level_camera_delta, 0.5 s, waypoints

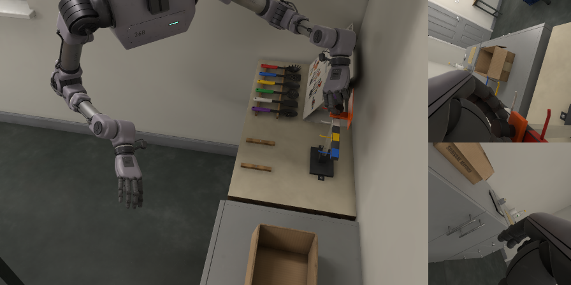R -288 1033 744, -17 85 -49, 52 -35 -78, 96, tips 15 -12 123, 26 105 124, 5 106 125, -16 106 122, -40 102 103. L 412 862 988, 36 89 -28, 61 0 80, 23, tips 13 -29 124, 22 -65 124, 5 -68 124, -12 -43 56, -28 -40 50. Base. Camera 1148, -1 72 69, 100 1 0

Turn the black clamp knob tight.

R501500500 L502499500500545500484t510463482i499516495m500518493r500500500l500500500
